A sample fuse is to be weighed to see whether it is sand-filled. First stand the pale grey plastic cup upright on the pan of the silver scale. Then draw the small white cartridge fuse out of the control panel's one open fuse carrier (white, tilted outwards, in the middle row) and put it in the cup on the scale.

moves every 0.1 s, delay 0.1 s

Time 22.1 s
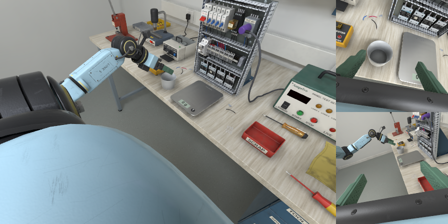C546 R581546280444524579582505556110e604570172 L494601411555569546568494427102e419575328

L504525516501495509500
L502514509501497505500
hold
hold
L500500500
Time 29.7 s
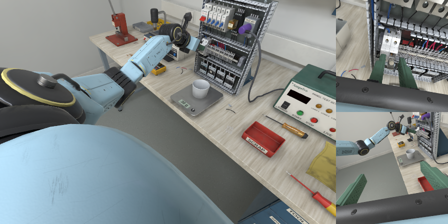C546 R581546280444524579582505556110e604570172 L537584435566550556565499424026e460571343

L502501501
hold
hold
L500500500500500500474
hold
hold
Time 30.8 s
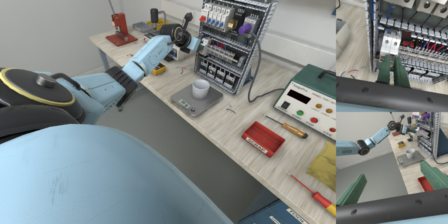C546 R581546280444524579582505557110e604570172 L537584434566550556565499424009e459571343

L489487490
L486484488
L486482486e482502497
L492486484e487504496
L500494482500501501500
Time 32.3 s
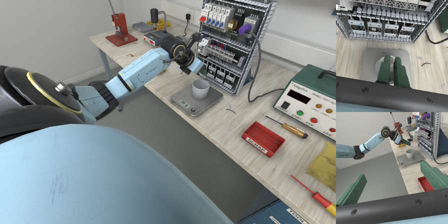C547 R583552282443524579582505557110e607576174 L539603400562569537551500414009e447585337

hold
hold
L500505502500500502500
L500512502499500503500
L501520502498500503500
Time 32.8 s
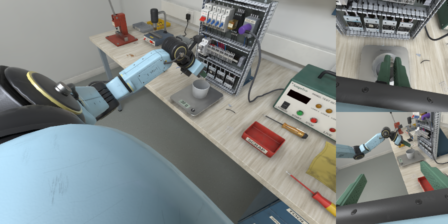C547 R583552282443524579582505557110e607576174 L539605400561571536551500414009e448585337

L501526502498500503500
L500527501
L500524501500500501500e504508494
L500519500e504508494
L500513500
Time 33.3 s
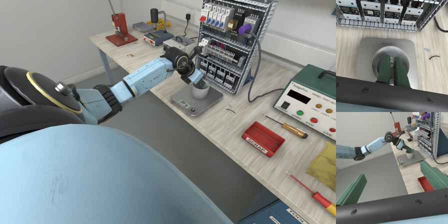C547 R583552282443524579582505557110e607576174 L539618401558574534550500414009e450588335

L500508500
L500505500500500500510
L500503500
hold
hold
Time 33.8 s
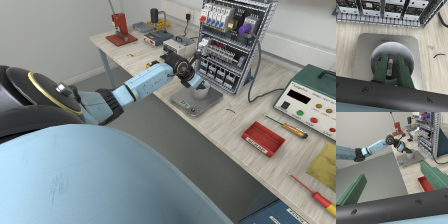C547 R583552282443524579582505557110e607576174 L539621401558574534550500414019e450589334

L500499500
L499494499
L498487499
L496476498
L494466497500500500540
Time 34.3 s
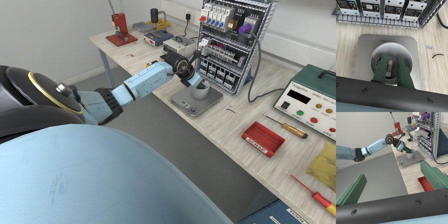C547 R583552282443524579582505557110e607576174 L539617400558574534550500414019e449588335

L489460494501500498540
L484459490501500497540
L479460487502500496540
L479462487503501495540e473493496
L483472490502501496540
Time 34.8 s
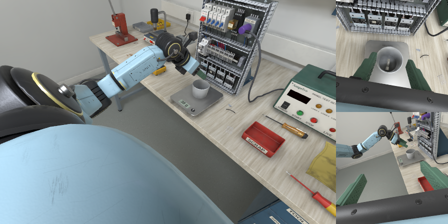C547 R583552282443524579582505557110e607576174 L531596396562570537551500414075e437582336

L490482494501500497528
L496492497
L499497499
hold
hold
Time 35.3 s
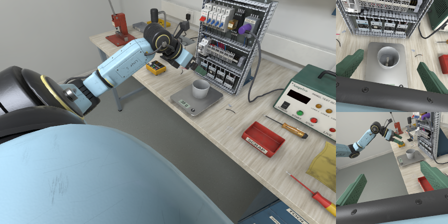C547 R583552282443524579582505557110e607576174 L527589393564567538551500414110e434581336

hold
hold
hold
hold
hold
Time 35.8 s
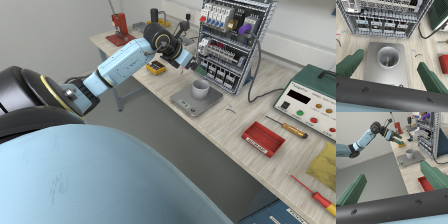C547 R583552282443524579582505557110e607576174 L527589393564567537550500414110e434581336

hold
hold
hold
hold
hold
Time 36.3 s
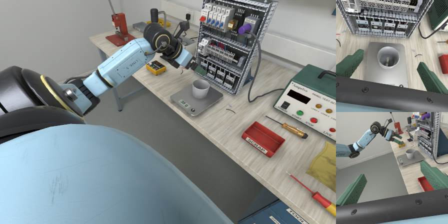C547 R583552282443524579582505557110e607576174 L527589393564567537550500414110e434581336

done
